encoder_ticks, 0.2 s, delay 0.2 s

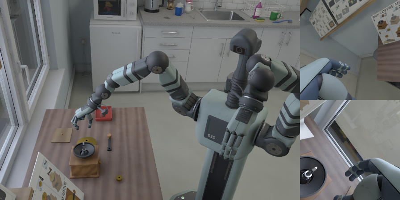R joints 150 10 -59 109 -26 -5 3, 406 -557 206, 2 0 -100, 74 -67 2, 40, tips 12 13 104, 20 66 105, 5 66 105, -8 34 55. L joints 170 9 51 74 75 -48 -33, 452 110 505, 0 0 -100, -100 0 0, 81, tips 13 10 103, 18 -89 104, 3 -89 105, -11 -90 102. Torso joints 646. Base. Camera 1088 230 1023, -71 -45 -54, -57 82 7
3758,2167,1374,3290,1752,1993,2087,40,12,13,104,20,66,105,5,66,105,-8,34,55,3979,2152,2632,2891,2897,1499,1670,81,13,10,103,18,-89,104,3,-89,105,-11,-90,102,646,0,0,2048

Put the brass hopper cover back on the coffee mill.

3770,2314,1280,3243,1706,2004,1955,40,13,12,104,20,66,105,5,65,105,-8,34,56,3978,2152,2632,2890,2896,1499,1670,81,13,10,103,18,-89,104,3,-89,105,-11,-90,102,646,0,0,2048
